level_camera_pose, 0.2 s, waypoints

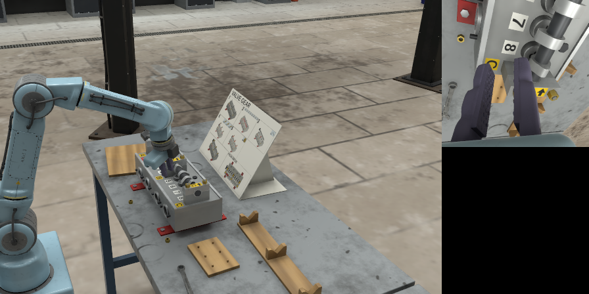R -148 712 1325, 13 97 20, 53 -24 81, 20. Base. Camera 922, 1 43 90, 100 -1 0
R463678581513597520553476581020 B500500500

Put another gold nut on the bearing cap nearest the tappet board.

R462680576515596523523474594020
